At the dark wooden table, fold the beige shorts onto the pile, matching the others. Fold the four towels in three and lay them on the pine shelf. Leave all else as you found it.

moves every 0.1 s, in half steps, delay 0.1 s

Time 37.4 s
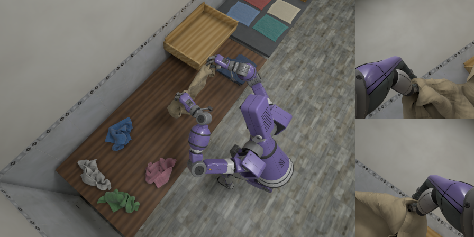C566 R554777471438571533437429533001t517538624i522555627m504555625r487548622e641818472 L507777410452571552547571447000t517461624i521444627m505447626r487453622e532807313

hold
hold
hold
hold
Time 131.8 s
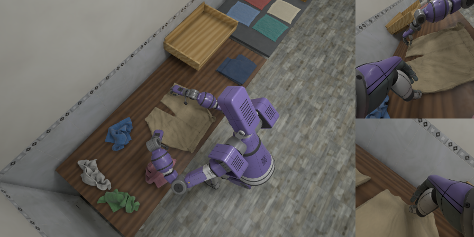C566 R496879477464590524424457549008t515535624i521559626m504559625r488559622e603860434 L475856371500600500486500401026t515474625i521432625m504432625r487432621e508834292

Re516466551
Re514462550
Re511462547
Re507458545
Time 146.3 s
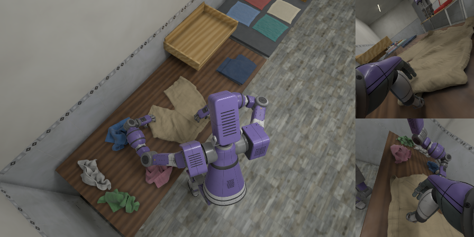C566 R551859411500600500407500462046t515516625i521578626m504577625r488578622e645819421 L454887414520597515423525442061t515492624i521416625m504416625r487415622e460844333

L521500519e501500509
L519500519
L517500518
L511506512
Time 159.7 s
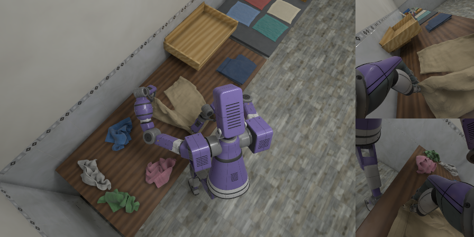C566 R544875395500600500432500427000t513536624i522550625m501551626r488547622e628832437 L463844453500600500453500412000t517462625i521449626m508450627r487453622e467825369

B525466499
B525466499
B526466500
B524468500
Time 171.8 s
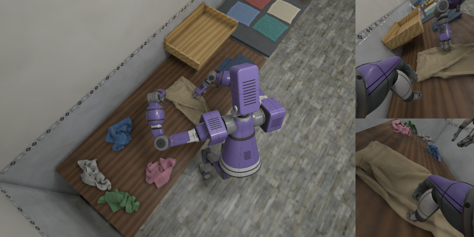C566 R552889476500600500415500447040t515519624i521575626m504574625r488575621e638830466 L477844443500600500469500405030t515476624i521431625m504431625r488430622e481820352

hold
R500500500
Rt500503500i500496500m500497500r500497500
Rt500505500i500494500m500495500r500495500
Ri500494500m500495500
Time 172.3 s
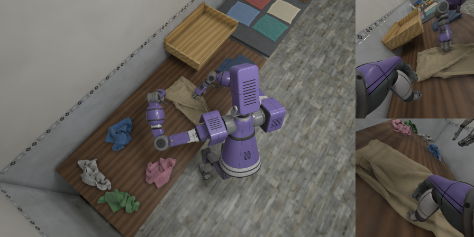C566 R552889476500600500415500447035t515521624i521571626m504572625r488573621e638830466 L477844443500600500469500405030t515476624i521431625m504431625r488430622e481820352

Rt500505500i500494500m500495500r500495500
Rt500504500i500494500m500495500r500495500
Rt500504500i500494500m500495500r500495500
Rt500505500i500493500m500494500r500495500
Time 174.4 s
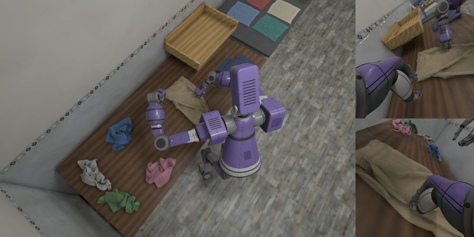C566 R552889476500600500415500447000t514539625i521550625m502547625r488547622e638830466 L477844443500600500469500405030t515476624i521431625m504431625r488430622e481820352

hold
hold
Rt503533484m499490494
Rt503533484
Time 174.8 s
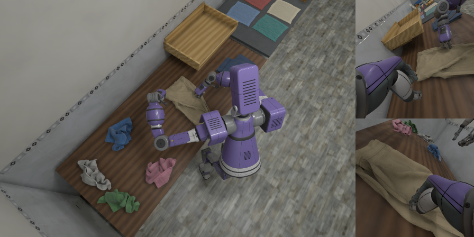C566 R552889476500600500415500447000t516539625i522550626m508548626r488547622e638830466 L477844443500600500469500405030t515476624i521431625m504431625r488430622e481820352

hold
R503492503
R506486506
R506482506e506484506
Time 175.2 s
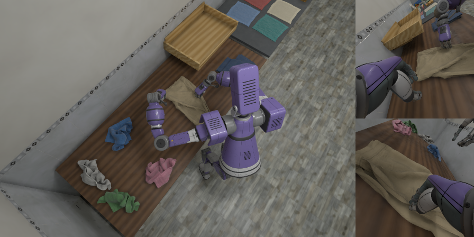C566 R552888476500600500415500447000t517539625i522550626m508549626r488547622e639830466 L477844443500600500469500405030t515476624i521431625m504431625r488430622e481820352

R508484507498500499500
R511492512493500504500
R514502515487500509500 L500500500
R518506516486500510500
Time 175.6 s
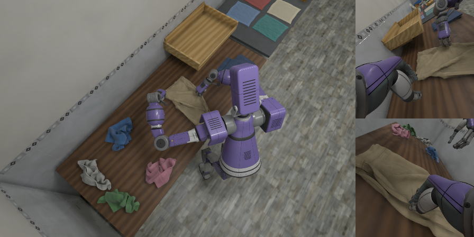C566 R554886478498600496415496447000t517539625i522550626m508548626r488547622e640828467 L477844443500600500469500405030t515476624i521431625m504431625r488430622e481820352

R517506513486500512500
R517506513486500512500
R515506513487502509500
R510504509492502506500
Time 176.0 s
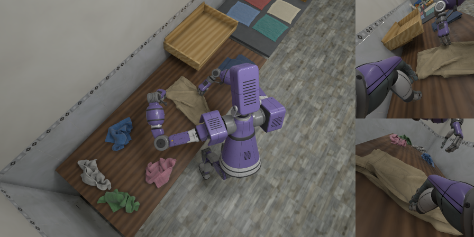C566 R558887481488598484416482448000t517539625i522550626m508548626r488547622e643833465 L477844443500600500469500405030t515476624i521431625m504431625r488430622e481820352

hold
hold
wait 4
R502502501t502529486i497483492m497491495r500502500
Rt500512494i499499499m497502498r500507500
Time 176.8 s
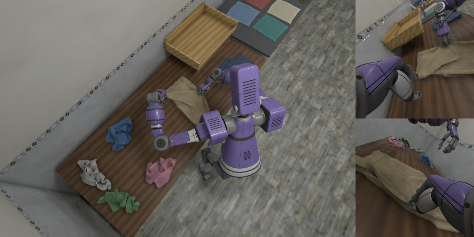C566 R558887481487598483416480449000t517539625i522550626m508548626r488547622e643833465 L477844443500600500469500405030t515476624i521431625m504431625r488430622e481820352

R502504501t499492499i499513500m497516499r499517500
Rt499485500i499517501m500520500r500520500
R501502502t499481501i499517500m500519500
R501500502502500499500t499489500i500511499m500509500r500508500
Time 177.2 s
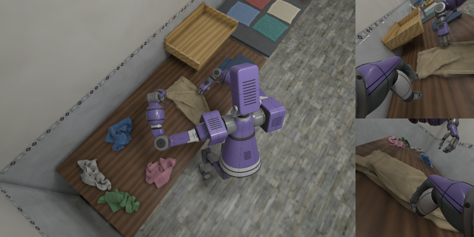C566 R558888481487598483416480449011t516534624i521560626m504561625r487562622e643834465 L477844443500600500469500405030t515476624i521431625m504431625r488430622e481820352

R502482501509504492500t500497500i500504499r500503500
R504462501517508486500
R504454501520510483500i500499500
R508456502520514483500e523452520 L502502501
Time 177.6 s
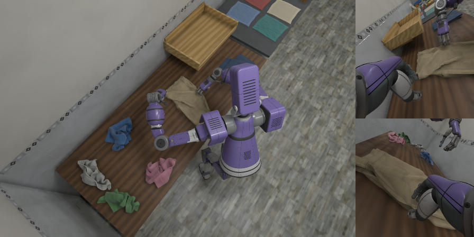C566 R559884482492599491414489450031t515524624i521570625m504570625r487570622e646830467 L477844443500600500469500405030t515476624i521431625m504431625r488430622e481820352

R523462507512520489500e540460514 L516506509
R538472512503528497500e557476505 L532510520500498500500
R546476514500532500500 L539510524500496500500
R546476514498532501500 L539512522
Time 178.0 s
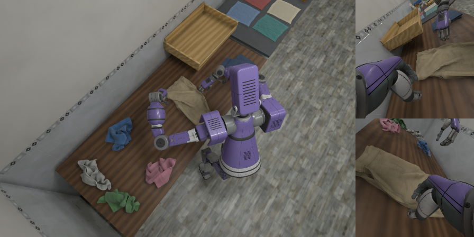C566 R566875485500600501406500467030t515524624i521569625m504570625r487570622e658821469 L482846445500600500470500405030t515476624i521431625m504431625r488430622e481819354

R547476512498532501500 L539514522500496500500
R545476511500532500500 L539512524
R546476514500532500500 L539512524500498500500
R546476514500532500500 L537512524500496500500
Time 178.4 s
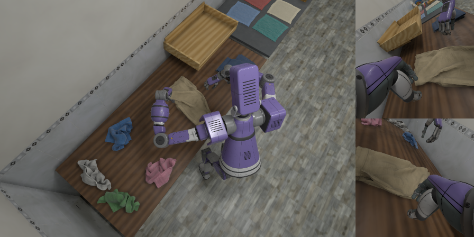C566 R576870487500600500400500491030t515524624i521569625m504570625r487570622e671818467 L490848451500600500473500404030t515476624i521431625m504431625r488430622e480820358

R546476514500532500500 L539514524
R546476514500532500500 L539514522502496499500
R545476511500532500500e546474485 L537512522
R547476512500532500500e543476484 L539512522500498500500
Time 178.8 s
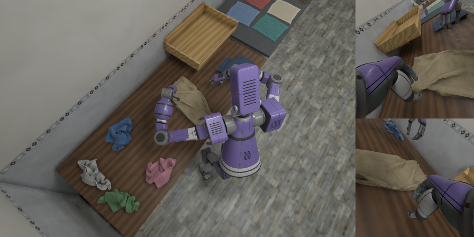C566 R585865490500600500401500513030t515524624i521569625m504570625r487570622e679815465 L498851455500600500475500403030t515476624i521431625m504431625r488430622e481824362

R546476514498532499500 L539512524500496500500
R544478513498530499500 L535512523
R527486508500518500500 L521508513
L508502502
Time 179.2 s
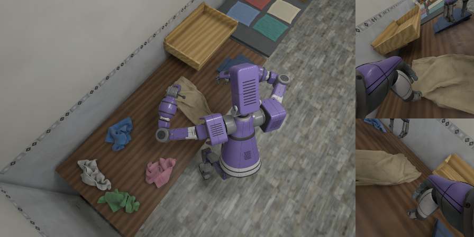C566 R595860493500600500407500537030t515524624i521569625m504570625r487570622e688811461 L506854460500600500477500403030t515476624i521431625m504431625r488430622e483830369

hold
hold
hold
hold
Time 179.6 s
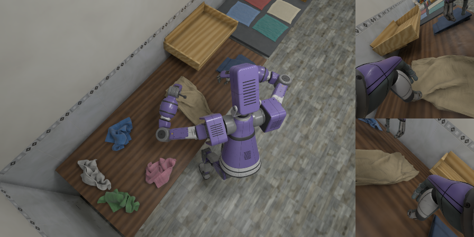C566 R596859493500600500408500539030t515524624i521569625m504570625r487570622e689811460 L507854461500600500477500403030t515476624i521431625m504431625r488430622e483830370

hold
L498502499
hold
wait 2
B499499503
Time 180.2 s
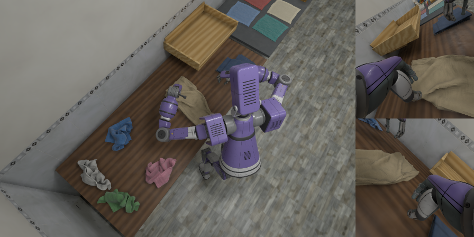C566 R596859493500600500408500539030t515524624i521569625m504570625r487570622e689811460 L507854461500600500477500403030t515476624i521431625m504431625r488430622e483830369

B498496512
B496492526
R503500499 B495488539
B494484550
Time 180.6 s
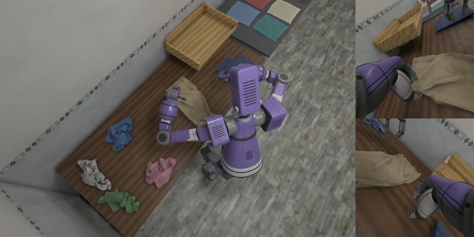C566 R590859491500600500405500532030t515524624i521569625m504570625r487570622e685811466 L504854452500600500484500401030t515476624i521431625m504431625r488430622e487830360

B492480559
B491478566
B491476571
B491476572
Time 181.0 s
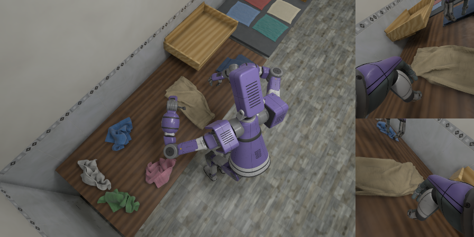C566 R576859485500600500401500512030t515524624i521569625m504570625r487570622e674811479 L499854430500600501504501400030t515476624i521431625m504431625r488430622e501830336

B491476572
B491477570
B492479562
B493482555
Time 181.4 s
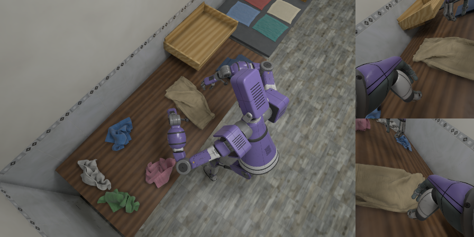C566 R562859476500600500400500491030t515524624i521569625m504570625r487570622e659811491 L498854406500600501525501403030t515476624i521431625m504431625r488430622e520830314

B494486545
B496489534
B498493520
B499498508
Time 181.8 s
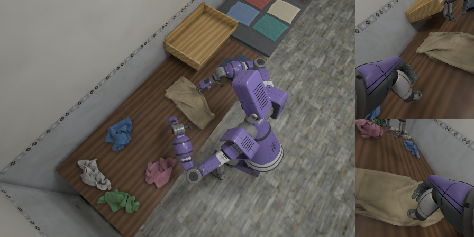C566 R556859470500600500402500480030t515524624i521569625m504570625r487570622e651811495 L500854394500600501536501407030t515476624i521431625m504431625r488430622e532830305

hold
hold
hold
hold
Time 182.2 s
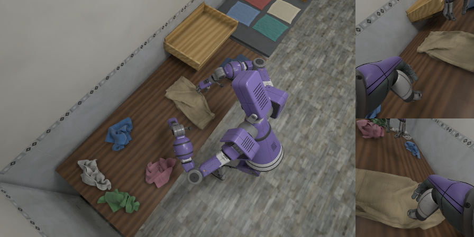C566 R555859470500600500402500480030t515524624i521569625m504570625r487570622e651811495 L500854393500600500536500407030t515476624i521431625m504431625r488430622e531830305

R507508484500510500500t500496500i500504500m500503500r500504500 L527512514500496500500t500503500i500496500m500496500r500497500
R514516466500518500500t500490500i500510500m500509500r500510500 L554524526500492500500t500509500i500491500m500491500r500491500
R519520459500522500500t500490500i500510500m500510500r500511500 L566528531500492500500t500511500i500490500m500489500r500490500
R518518462500522500500i500507500r500507500 L564528531500492500500t500508500i500493500
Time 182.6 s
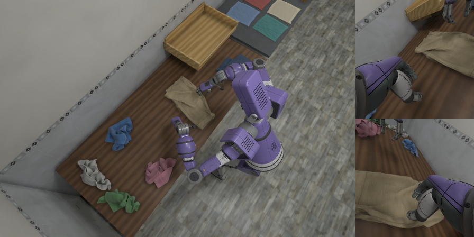C566 R558862464500600500400500492046t515517624i521578625m504578625r487578622e651813495 L509858398500600500540500408045t515483624i521423625m504423625r488422622e533834306

R517518461500522500500 L565528532500492500500
R516518459500522500500 L564528531500492500500
R517520458500522500500t500499500 L564528531500492500500
R517520461500522500500 L564528531500492500500
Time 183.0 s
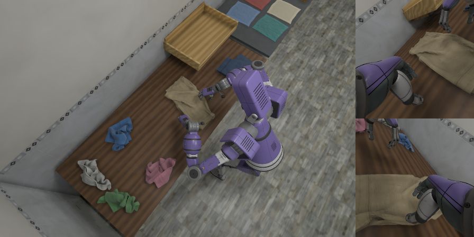C566 R561866455499600500400499508052t515514624i521580625m504581625r487581622e650817494 L523864405500600500546500411052t515487624i521420625m504419625r488419622e535842312

R517520461499522498500 L565528532500492500500
R517518461499522498500e475522492 L564528531499492498500
R517518461500522500500e471522490 L564528531499492498500
R515518462502520499500 L561528528500492500500
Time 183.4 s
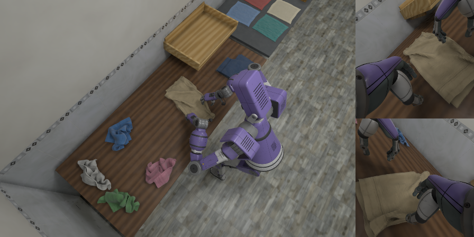C566 R565870447500600500403500525052t515513624i521580625m504581625r487581622e645823492 L537871412500600500551500414052t515487624i521420625m504419625r488419622e539852322

R519524466500512497500 L550530514499496498500
R520530474499504496500 L534532498496500498500
R520532476 L529532492496500498500
R520532476499500496500 L530532489497500497500
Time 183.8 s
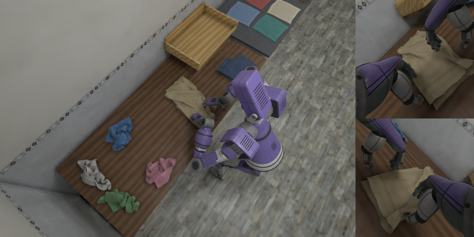C566 R569875441502600500405502531052t515513624i521580625m504581625r487581622e643827490 L546877413501600498553498415052t515487624i521420625m504419625r488419622e543857325

R521530475498500494500 L528532490497500497500
R520530476 L527532491496500498500
R513528484500500500500 L518528493500500500500
R508526494501500504500 L509522495504502502500
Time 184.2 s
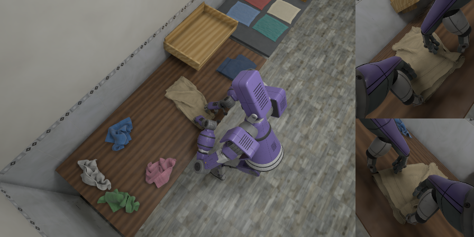C566 R573882436504600499405505531052t515513624i521580625m504581625r487581622e643832488 L552883411502600496553496415052t515487624i521420625m504419625r488419622e547859323

R505524496502500506500 L505522496504502502500
R505524496502500506500 L503520497505500503500
R505524496501500504500e510508497 L503520497505498503500
R506522498501500504500e510506497 L503520497504500502500
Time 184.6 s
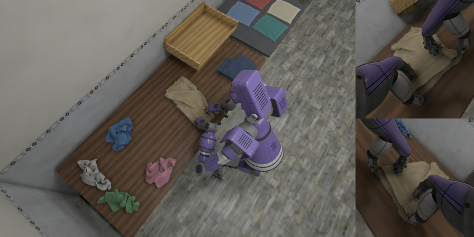C566 R574888435500600500405500531052t515513624i521580625m504581625r487581622e646836486 L553889410500600500553500415052t515487624i521420625m504419625r488419622e550860317

R504514499 L502514499
L502506499501500502500
R500502500500500500500m500500501 Lm500501500
hold
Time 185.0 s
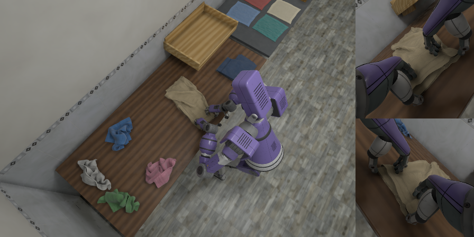C566 R575890435498600501405498531052t515513624i521580625m504581625r487581622e647837486 L553890410499600502553502415052t515487624i521420625m504419625r488419621e551860316

hold
R500502500501500504500 L499502498500500500500i500499500
R500504500502500506500 L499504498501500502500
R502504499501500504500 Lr499499500
hold
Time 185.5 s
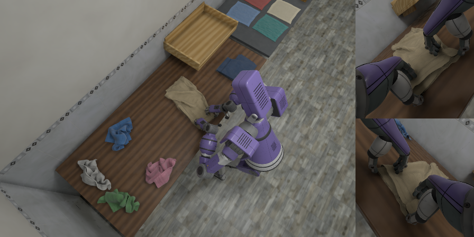C566 R575890435495600502405495531052t515513624i521580625m504580625r487581622e648838485 L553890410498600503553504415052t515487624i521420625m504419625r488419621e552860315

Rm499500500
hold
Rt500503500i500497500m500497500r500497500 Lt500497500i500503500m500503500r500503500
Rt500505500i500495500m500495500r500495500 Lt500495500i500505500m500505500r500505500
Rr500495500
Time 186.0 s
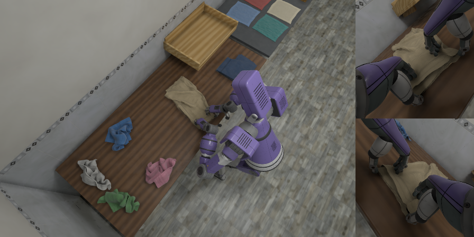C566 R575890434495600502405495531048t515515624i521578625m504578625r487578622e648838485 L553890410498600503553504415049t515485624i521421625m504421625r487421621e552860315

Rt500505500i500495500m500495500r500495500 Lt500496500i500505500m500505500r500505500
Rt500504500i500495500m500495500r500495500 Lt500496500i500505500m500505500r500505500
Rt500504500i500495500m500495500r500494500 Lt500496500i500505500m500505500r500505500
Rt500504500i500495500m500495500r500494500 Lt500496500i500506500m500505500r500505500
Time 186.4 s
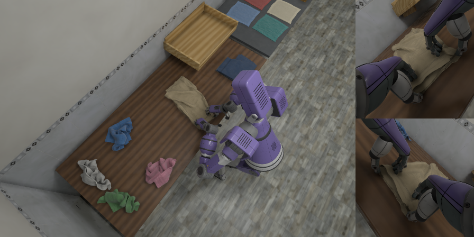C566 R575890434495600502405495531039t515519624i521573625m504574625r487573622e648838485 L553890410498600503553504415041t515481624i521425626m504425625r487426621e552860315

Rt500504500i500495500m500495500r500494500 Lt500496500i500506500m500505500r500505500
Rt500505500i500495500m500495500r500494500 Lt500496500i500506500m500505500r500505500
Rt500505500i500495500m500495500r500494500 Lt500496500i500507500m500505500r500505500
Rt500505500i500494500m500495500r500494500 Lt500495500i500507499m500505500r500505500
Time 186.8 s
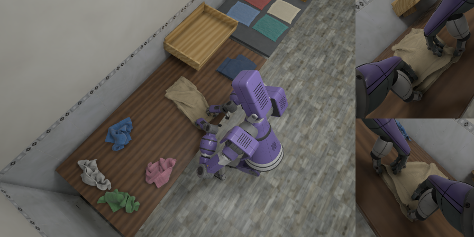C566 R575890434495600502405495531029t515524625i521567626m504569626r487565622e648838485 L553890410498600503553504415031t515476625i522430626m504430625r487432622e552860315

Rt500506500i500494500m500494500r500494500 Lt500495500i499508499m500505500r500505500
Rt500506500i500494500m500494500r500494500 Lt500495500i499508499m500506500r500506500
Rt500506499i499493499m500494499r500494499 Lt500495500m500506500r500506500
Rt500507499i499492499m500493499r500494499 Lt500495500i500506500m500506500r500506500
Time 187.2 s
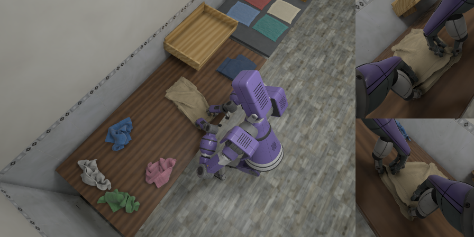C566 R575890434495600502405494531020t516529625i521562626m504565626r487559622e648838486 L553890410498600503553504415022t515472625i521436626m504434626r487437622e552860315

Ri500493499r500494500 Lt500495500i500506500m500507500r500506500
Ri500494500m500494500r500495500 Lt500494499i500507499m500507499r500506500
Rt499505500i500493500m500494500r500495500 Lt499494499i500508499m500502498r500506499
Ri500492499m500494500r500494499 Lt499494499i500508499r500506499
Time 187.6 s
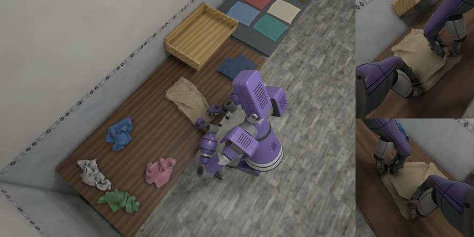C566 R575890434495600502405494531010t516533625i521557627m504559626r487552622e648838486 L553890410498600504553504415012t516467625i521441626m504438626r487445622e552860315

Rt499506500i500491498m500493499 Lm500500499r500506500
Rt499504499i500494498m500497498 Lt500495500i499502499r501505500
Rt501516495i498488496m500494497 Lt500495500m500499501r501505500
Rt502528489i498482493m501490495 Lt499494499
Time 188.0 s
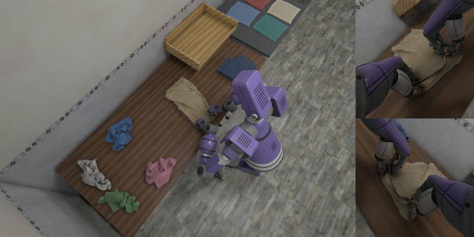C566 R575890434495600502405494531006t516534625i522554627m504557626r487547621e648838486 L553890410498600504553504415009t516464625i521441626m504438625r487451622e552860315

Rt503535484i497477490m501488495 Lt499493499i500503499
Lt499493500
Ri493482492m500488495 Lt500496500i500504499m500501500r500497499
Ri495480491 Lt501486494i499511496m500505498r500495499
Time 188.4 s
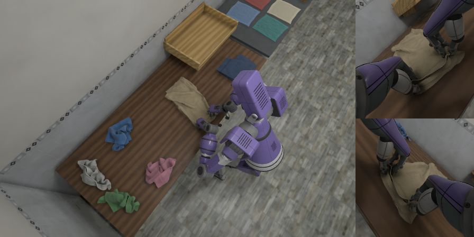C566 R575890434495600502405494531002t515537624i523551626m505556626r487547621e648838486 L553890410498600503553504415007t516461626i521440626m504437626r488452622e552860315

Ri496479490m500488494 Lt502474488i499518493m500509496r500496500
Ri497479490 Lt503468483i498523491m500511496
Rt505533485m501488494
Li496521491
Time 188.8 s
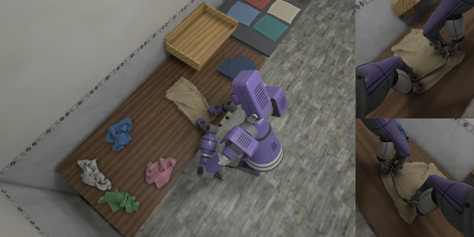C566 R574890434495600502405494531002t514537624i522551626m503556626r487548621e648838486 L553890410498600503553504415001t516457624i526443626m504440625r488448622e552860315

Li493518492
hold
R500502503 L499504498t504472486
R496490508500500497500 L494490502
R490476513499500496500 L488476507496500498500
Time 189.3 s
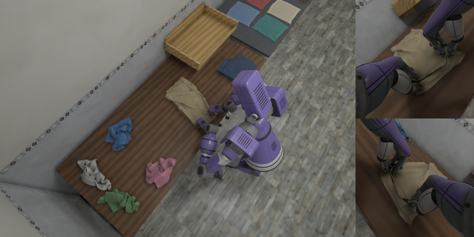C566 R574889434495600501405495531002t514537624i522552626m503556626r487548621e648838486 L553890410498600503553504415000t515456623i525443626m503440625r488448622e552860316

R486468514498500494500r501499500 L483468511i495520491
R486466514499500496500 L484466513496500498500m501509496
R487466513499500496500 L484464513
R487468513499500496500e485474510 L486466511497500500500t503473486i490516493
